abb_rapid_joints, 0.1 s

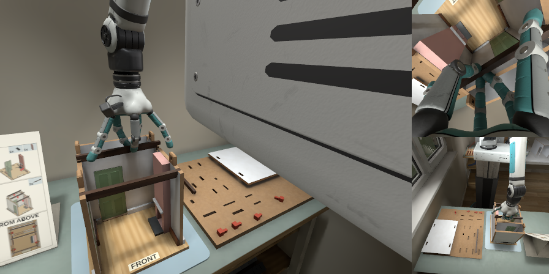R joints -21 49 99 0 31 16, 568 193 247, 0 0 -100, 100 7 0, 6, tips 0 -11 146, 95 -31 143, 6 9 146, -6 9 145, -89 -30 145. Torso joints 934. Base. Camera 58 258 469, 82 -45 -36, -46 -89 5
MoveAbsJ [-20.6,49.2,98.9,0.4,31.5,16.2], vmax, fine, tool0;
g_MoveTo 5.7;
Set_thumb [0.0,-10.9,145.7];
Set_index [95.4,-30.8,142.9];
Set_middle [6.0,8.7,145.8];
Set_ring [-6.4,9.0,145.4];
Set_little [-89.4,-29.5,144.6];
Set_torso [933.6];
Set_base [0.0,0.0,0.0];

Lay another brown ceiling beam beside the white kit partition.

MoveAbsJ [-20.4,49.3,98.7,1.0,31.6,15.8], vmax, fine, tool0;
g_MoveTo 6.7;
Set_thumb [0.0,13.3,128.5];
Set_index [99.8,-32.2,139.8];
Set_middle [-4.7,-10.5,130.9];
Set_ring [2.7,-9.0,132.4];
Set_little [-89.1,-29.5,144.8];
